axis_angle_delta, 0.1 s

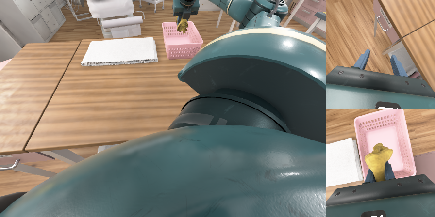R 431 -728 976, 32 -38 -87, -74 -67 2, 21. L 419 234 940, 57 -1 -82, 0 -100 2, 60. Base. Head -54 54. Camera 72 -59 1265, 34 -47 -81, -81 -58 0

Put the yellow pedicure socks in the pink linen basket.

right position: 0.9 -3.4 -1.2; rotation: -0.26 -0.18 -0.95 1.6; gripper: 1.3
base: 0.0 0.0 0.0
head: 0.1 0.0
